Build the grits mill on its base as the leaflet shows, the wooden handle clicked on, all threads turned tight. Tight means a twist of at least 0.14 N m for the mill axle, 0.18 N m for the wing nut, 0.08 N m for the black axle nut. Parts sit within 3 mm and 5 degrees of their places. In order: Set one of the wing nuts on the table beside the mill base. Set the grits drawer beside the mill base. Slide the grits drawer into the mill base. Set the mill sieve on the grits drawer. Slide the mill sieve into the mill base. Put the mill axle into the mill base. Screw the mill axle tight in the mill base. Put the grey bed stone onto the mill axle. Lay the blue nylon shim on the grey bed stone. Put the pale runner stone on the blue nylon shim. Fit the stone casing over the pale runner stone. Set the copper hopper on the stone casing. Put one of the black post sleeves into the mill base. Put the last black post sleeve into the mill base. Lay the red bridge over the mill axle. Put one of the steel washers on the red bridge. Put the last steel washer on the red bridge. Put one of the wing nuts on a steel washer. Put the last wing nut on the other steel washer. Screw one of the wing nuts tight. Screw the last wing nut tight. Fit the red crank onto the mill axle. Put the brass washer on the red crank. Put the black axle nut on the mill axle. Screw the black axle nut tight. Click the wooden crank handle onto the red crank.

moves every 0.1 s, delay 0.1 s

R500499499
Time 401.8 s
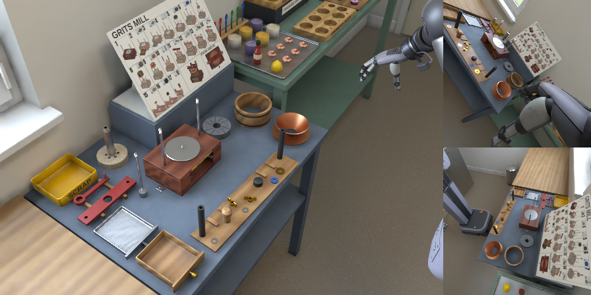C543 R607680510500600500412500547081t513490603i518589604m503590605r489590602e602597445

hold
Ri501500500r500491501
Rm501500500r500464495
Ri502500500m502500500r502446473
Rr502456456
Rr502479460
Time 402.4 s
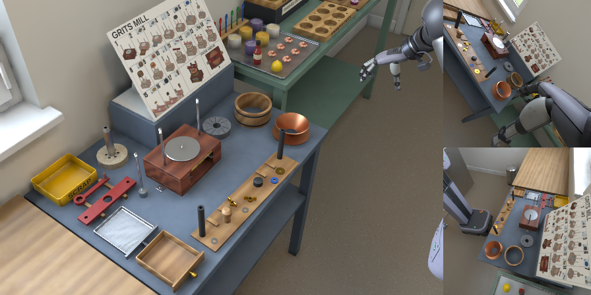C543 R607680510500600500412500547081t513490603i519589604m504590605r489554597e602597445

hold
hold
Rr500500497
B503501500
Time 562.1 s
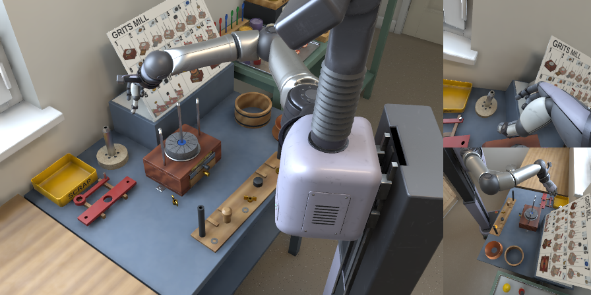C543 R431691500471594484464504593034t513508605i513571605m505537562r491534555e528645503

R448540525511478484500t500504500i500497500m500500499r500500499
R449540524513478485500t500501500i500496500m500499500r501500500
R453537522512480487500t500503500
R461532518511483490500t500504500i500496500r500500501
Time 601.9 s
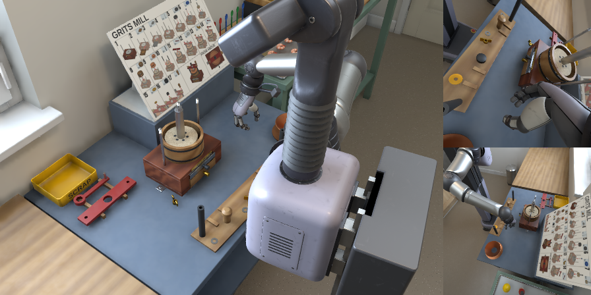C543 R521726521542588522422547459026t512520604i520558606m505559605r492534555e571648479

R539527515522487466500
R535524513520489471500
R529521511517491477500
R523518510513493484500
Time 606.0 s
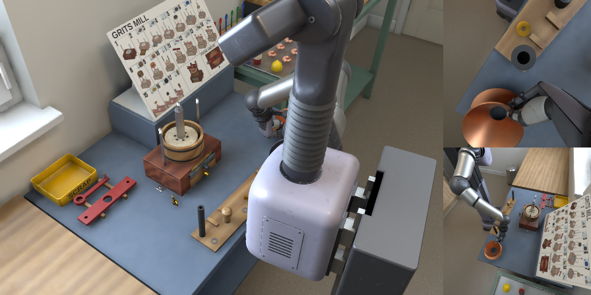C543 R546742534570543556467590472000t512532604i520544606m505545605r492534550e564654481

R499487499
R500492499
Rr500501499
hold
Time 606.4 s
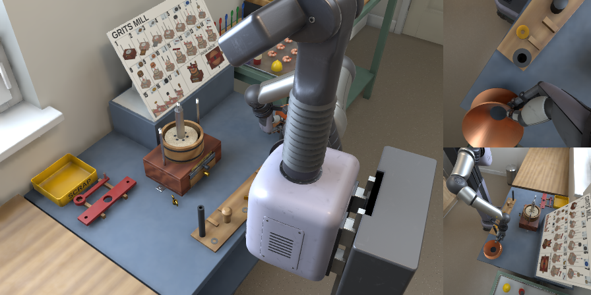C543 R546738534570543556466590473000t512532604i520544606m505545605r492534548e566652481

hold
R498491498501499499500
R496483497501497499500r500501499
R489476493501492500500
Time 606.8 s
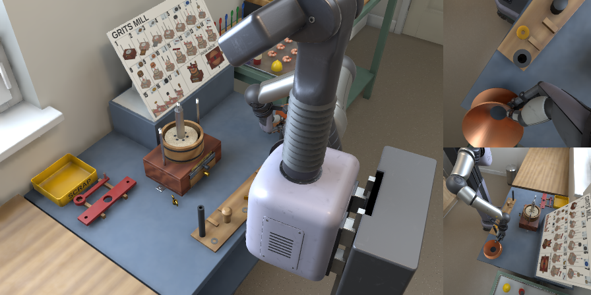C543 R546737534570543557467590473000t512532604i520544606m505545605r492535548e567652481

R482472488501486500500
R473469483500479501500
R466465478500473501500
R460460475500469501500
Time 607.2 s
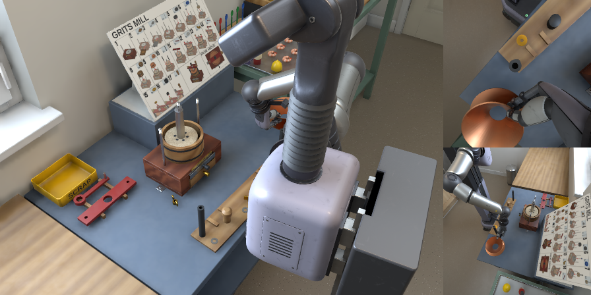C543 R540729530560544567471590468000t512532604i520544606m505545605r492536547e571649479

R456455472501469501500
R453452472501472501500
R452450472501477501500
R452449474500483501500
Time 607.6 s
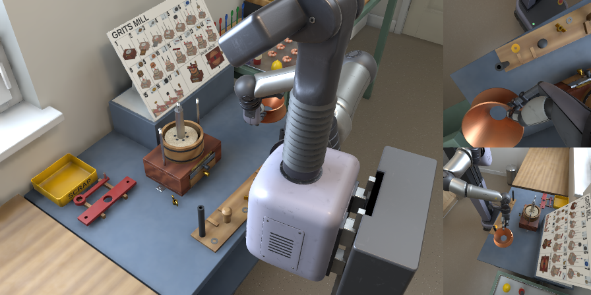C543 R526715523535544583481590460000t512532604i520544606m505545605r492536547e577647476

R451448474500488500500
R451447475500493500500
R451447474501496500500
R451448473501497500500
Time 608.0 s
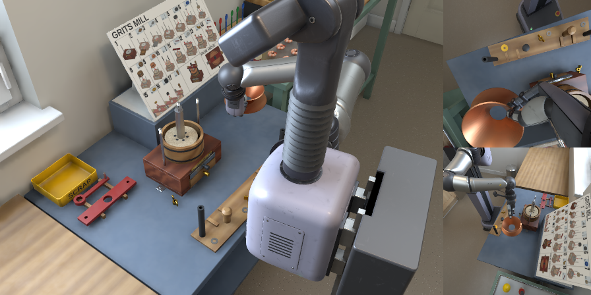C543 R510700515523545586486589457000t512532604i520544606m505545605r492536547e573647478

R450449472501495500500
R449452470500491500500
R448457468500486501500
R448464465500480501500
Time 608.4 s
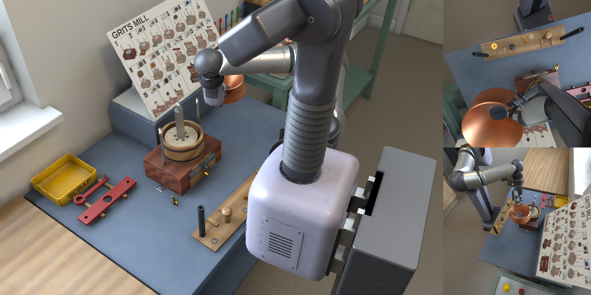C543 R494684507517545588489589456000t512532604i520544606m505545605r492536547e561647483

R450471464500475501500
R454478466500473501500
R461484470500474501500
R469490476500479501500
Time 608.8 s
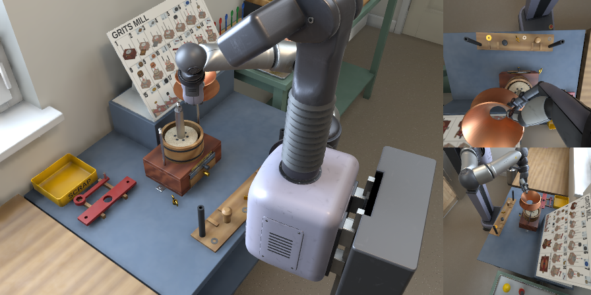C543 R478675496494546589500589454000t512532604i520544606m505545605r492536547e549645485

R477496481500483501500
R485509488500489501500
R492524493
R497537496
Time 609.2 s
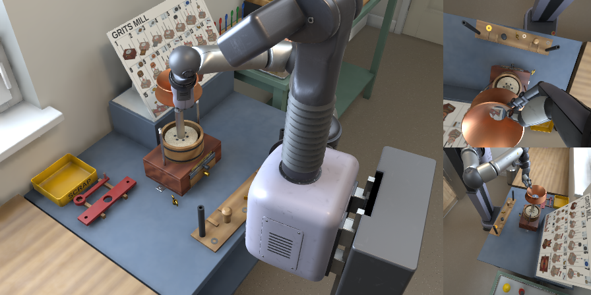C543 R470675491477546586507589454000t512532604i520543606m505545605r492536547e544645485

R499546498
R500550498
R500551499
R501551498e501524498
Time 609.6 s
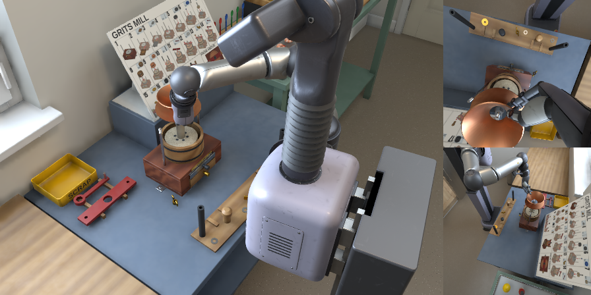C543 R470690491477546586507589454000t512532604i520544606m505545605r492536547e545647486

R501549499e500527498
R501543498e500524498
R500533499e500513499
R500520498
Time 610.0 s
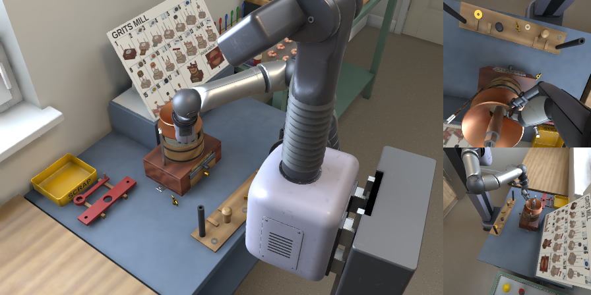C543 R470705491477546585507588454000t512532604i520544606m505545605r492536547e545654485

R500509498
hold
hold
hold
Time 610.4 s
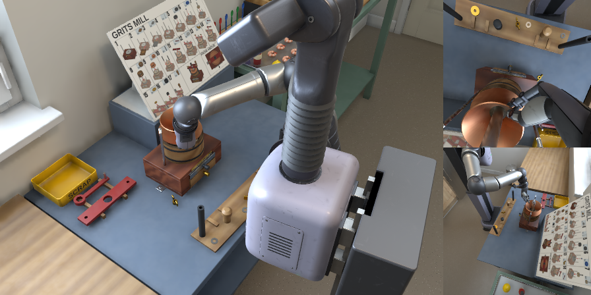C543 R470709491477546585507588454000t512532604i520544606m505545605r492536547e544656485

R500499498
R501501498
R501502497
R502503497
R501504497
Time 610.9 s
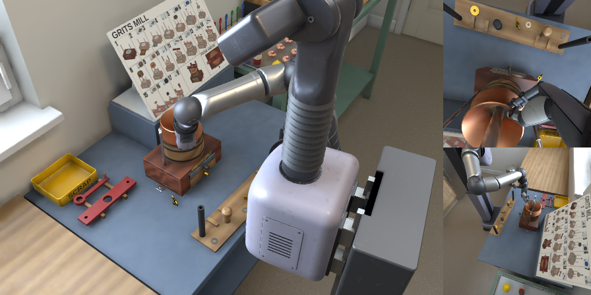C543 R470710490477546585507588454000t512532604i520544606m505545605r492536547e544656485

R501505498
R500506498
R500506499t502509497i499495498m500495498
R500505499t501503499i500498499m500498499
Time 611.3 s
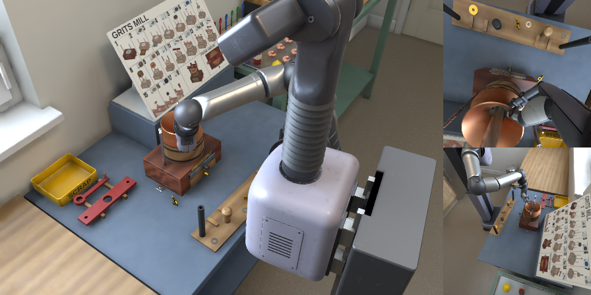C543 R470711490477546585507588454000t512532604i520544606m505545605r492536547e544656485

Rt500499500i500501500m500501500
R500500499500499500500t500498500i500502500m500502500
R500500499t500498500i499503501m500504500
Rt500497499i500504500m500505500
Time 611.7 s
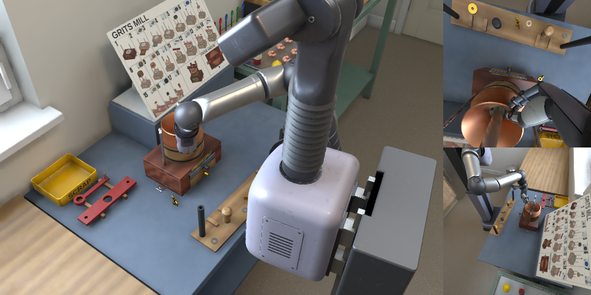C543 R470712490476546585507589454004t512529605i520545606m505546605r492536547e544657485

Rt500490500i500513500m500510500r500499504
Rt500492500i500511499r500498505
Rt500496500i500508499r500498506
Rr500499505
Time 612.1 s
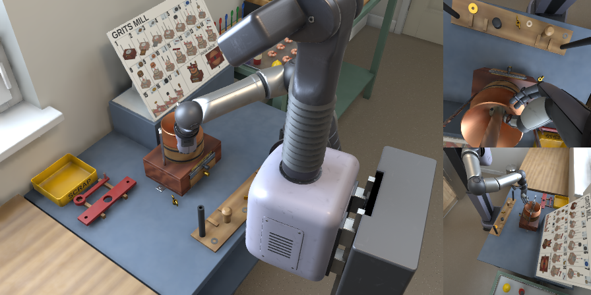C543 R470713490476546585507588454022t512521604i520556606m505556605r492534551e544657485

hold
Rr500500502
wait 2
R501493494
R502487489
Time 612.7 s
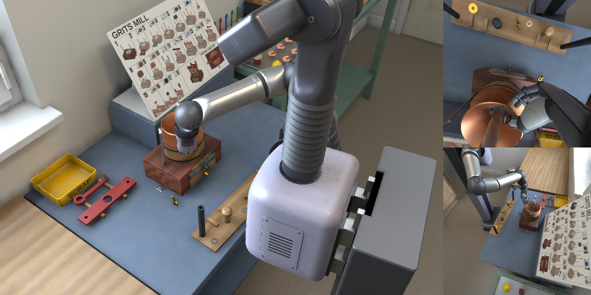C543 R470713490476546585507588454023t512522604i520557605m505557605r492534555e544657485

R502481484
R503477482
R504474483500501500500
R506474487499503500500t501496500i500504500m500505500
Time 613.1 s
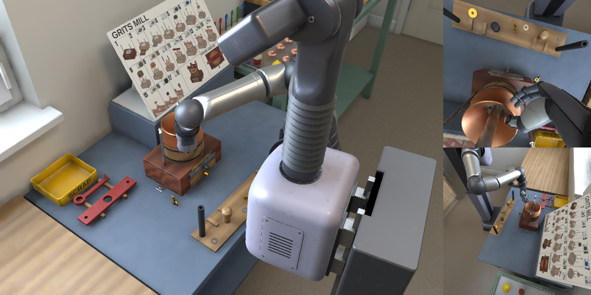C543 R471708486476546585507588454023t512522604i520557605m505557605r492534555e544655485

R511481494496506499500t501494500i500506500m500506500
R516490501493510499500
R524498507488515499500t500497500
R532503512485519499500
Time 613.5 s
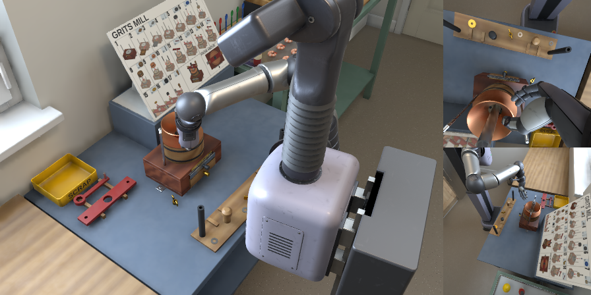C543 R474702484480549585506587451032t513517604i520562605m505562605r492534555e546653485

R541506517481524500500
R549509521478528501500
R556510524475532503500
R561511526473534505500
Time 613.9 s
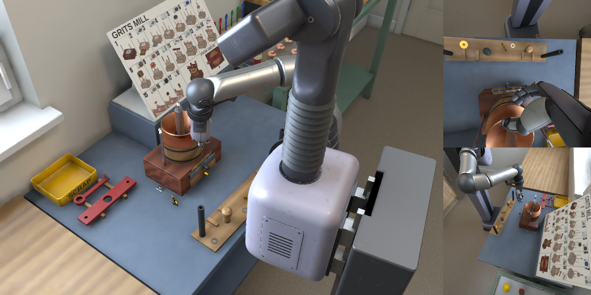C543 R486704488499564577492576436034t513516604i520563605m505563605r492534555e556650484

R565512528472536508500
R567512529472537510500
R568513530473537513500e552482468
R568512529474537515500
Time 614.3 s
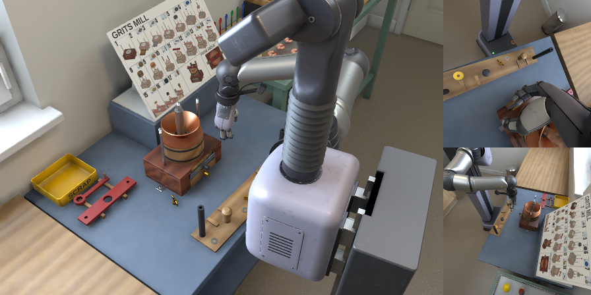C543 R506708496519584550461553425034t513516604i520563605m505563605r492534555e575646477

R566512528477535517500
R563511526480533517500
R556510523484529517500
R549510519487525515500
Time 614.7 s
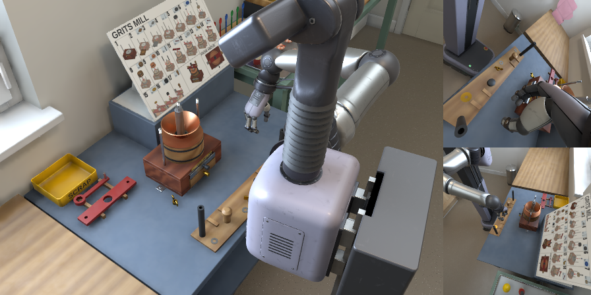C543 R527713504517597518427524436034t513516604i520563605m505563605r492534555e588642468

R539509515490520513500
R531510511493515511500
R520512507495510507500
R511514504497506504500
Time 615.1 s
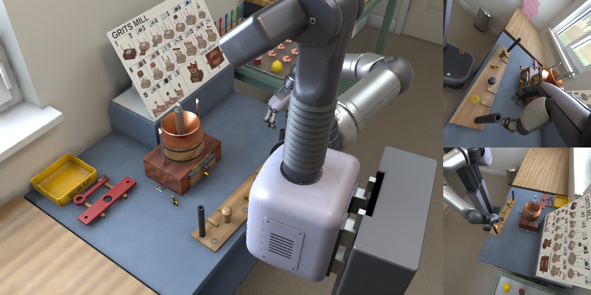C543 R540716509504600503411504455034t513516604i520563605m505563605r492534555e593643463

R504512502
hold
hold
R499500499
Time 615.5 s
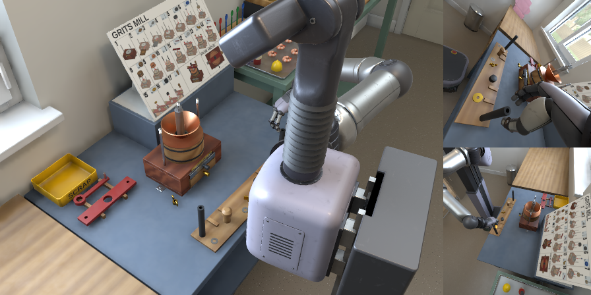C543 R543720511500600500409500459034t513516604i520563605m505563605r492534555e593645463

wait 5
R498500499
hold
hold
hold
R498505500
R497510500
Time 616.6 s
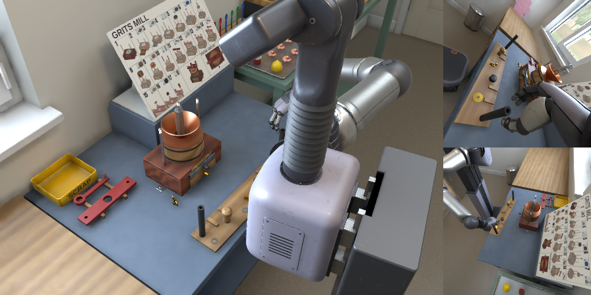C543 R543720511500600500409500459034t513516604i520563605m505563605r492534555e592645463

R497515500499500501500
R498515499
R499511499
R499506499
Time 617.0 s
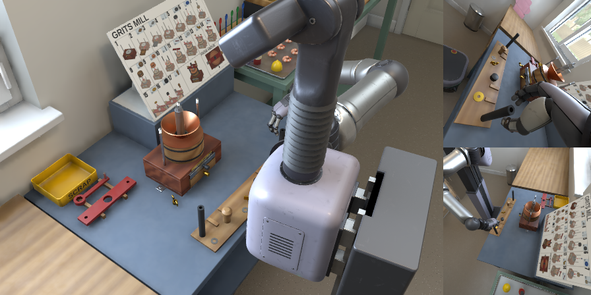C543 R543724511499600499409499459034t513516604i520563605m505563605r492534555e591646464

hold
Rt500504500i500496500m500495500
Rt500505500i500495500
Ri500495500m500494500
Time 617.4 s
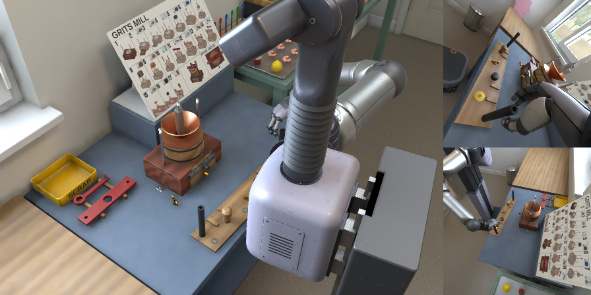C543 R542726511499600499409499459033t513517604i520562605m505562606r492534555e591647465

Rt500504500i500495500m500494500
Rt500503500i500495500m500494500
Rt500503500i500495500m500494500
Rt500503500i500495500m500494500
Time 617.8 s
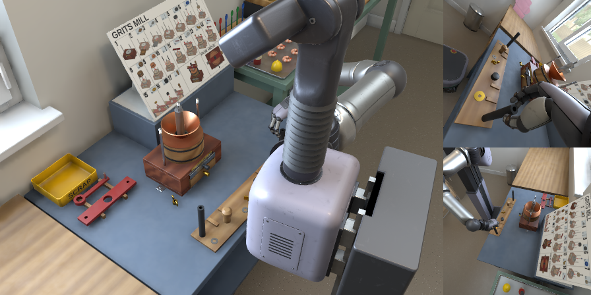C543 R542726511499600499409499459021t513522604i520556605m505554606r492534555e591647465

Rt500504500i500495500m500494500
Ri500495500m500494500
Rt499499500i500494500m500499499
Ri500494500
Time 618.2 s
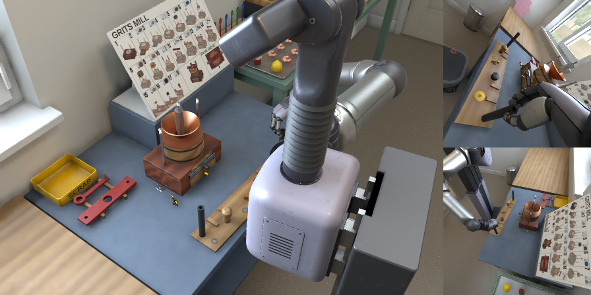C543 R542726511499600499409499459013t513524605i520550606m505548606r492534555e591647465

Rt500505499i499498499m500496498
Rt501512497i499498498m500494498r500500498
Rt502514496m500494498
R499498499t501512497i499497499r500500497
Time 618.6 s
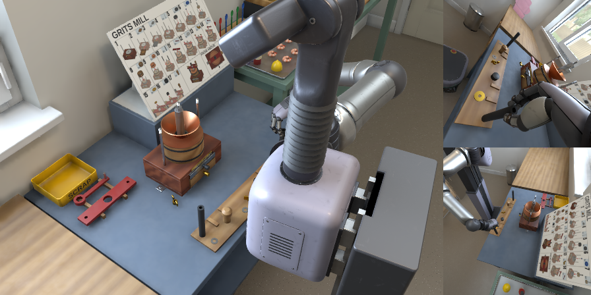C543 R543726511499600499409499459011t513524605i520547605m505547605r492534555e591647465

R499493499m499494497
R499486499i499495498m499493497r500500498
R499482499r500500498
R499480499
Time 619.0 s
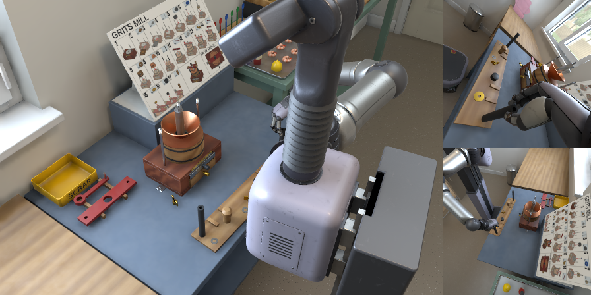C543 R543725511499600499409499459010t513525604i520548606m505547605r492534552e591646464

R499485499t500511497r500500498
hold
Rr500500498
hold
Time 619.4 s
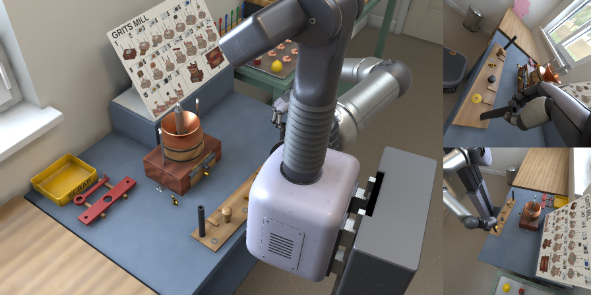C543 R542720511499600499409499459010t513525604i520548605m505547605r492534550e592645463

hold
R499505499r500501499
R499510499
R499513500
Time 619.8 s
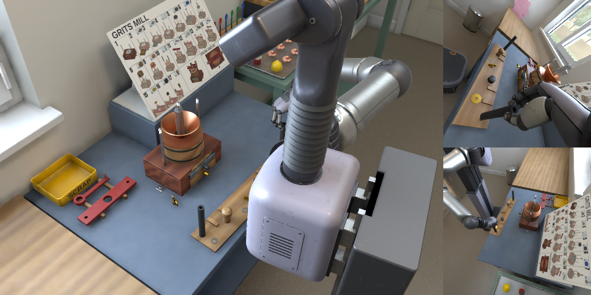C543 R543720510499600499409499459010t513525604i520548605m505547605r492534548e592645463

R499513500
R499511500r499501499
R499509499t500508498i499497499m500495498r500501499
R500508499t500503500i500499500m500499500r500501500
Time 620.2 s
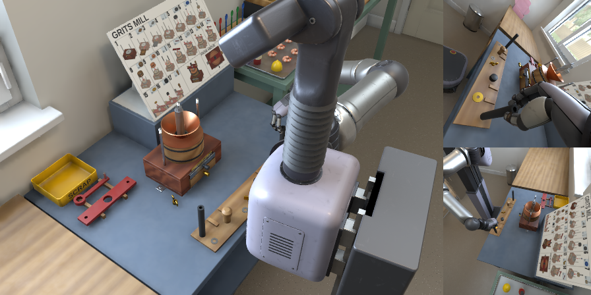C543 R542723511499600499409499459009t513525604i520548605m505547605r492535547e591646464

R500507500t500499500i500501500m500501500r501499501
Rt500498500i500502500m500503500r500499501
Rt500497500i500503500m500504500
Rt500496500i500504500m500505500
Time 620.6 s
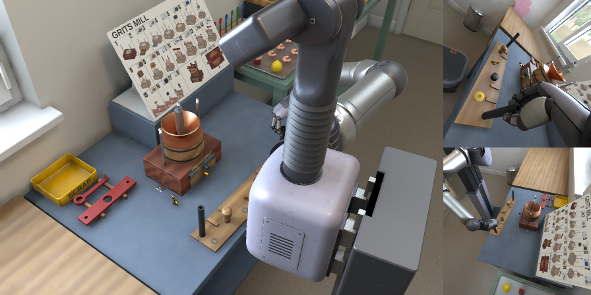C543 R543726511499600499409499459013t513523605i521549605m505548605r492535548e591647465

Rt500490500i500512500m500514500r500499503
Rt500494500r500499505
hold
Rr500500505
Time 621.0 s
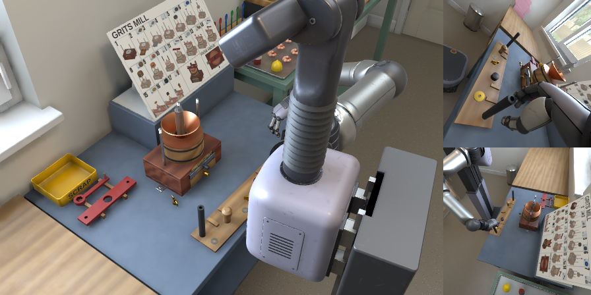C543 R542726511499600499409499459031t513516605i521559605m505559605r492534550e591647465

hold
hold
R499498499i499500500
R499493499
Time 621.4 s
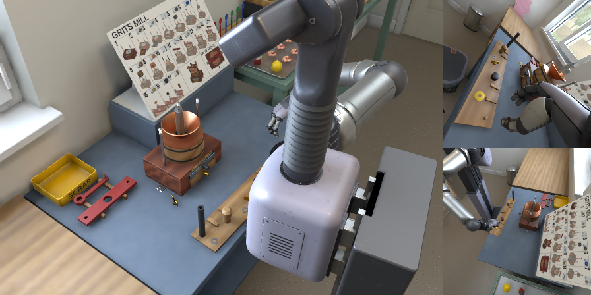C543 R543726511499600499409499459034t513516605i521562605m505563605r492534555e591647465

R499487499
R499483499
R499482499
R499487499
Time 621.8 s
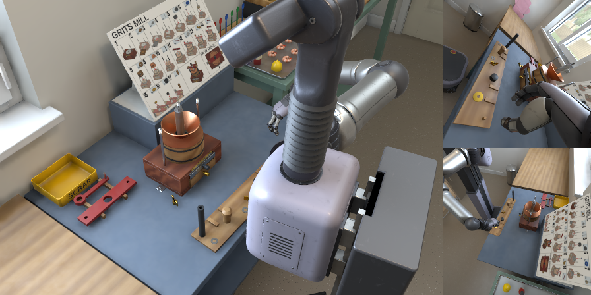C543 R543723511499600499409499459034t513516605i520562605m505563605r492534555e592646464

hold
hold
hold
hold
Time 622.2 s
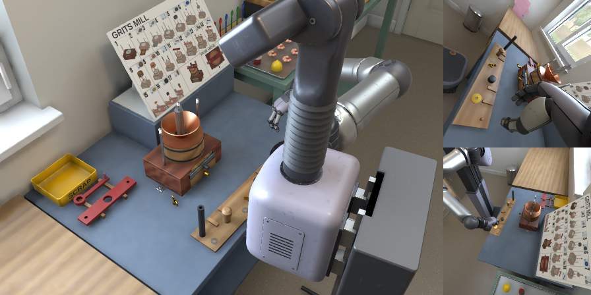C543 R543720511499600499409499459034t513516605i520562605m505563605r492534555e592645463

hold
hold
hold
hold
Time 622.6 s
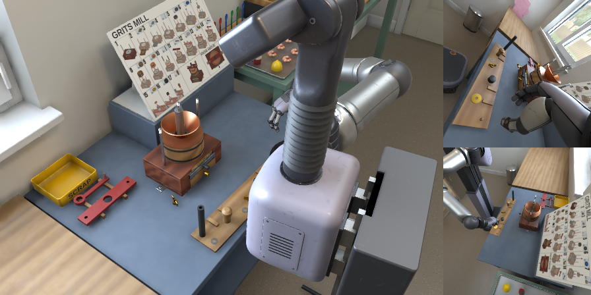C543 R543720510499600499409499459034t513516605i520562605m505563605r492534555e592645463

hold
R505499497500499500500t500499500i500501500m500501500
R511500494500497500500
R522501490500494499500
R531502486501491499500
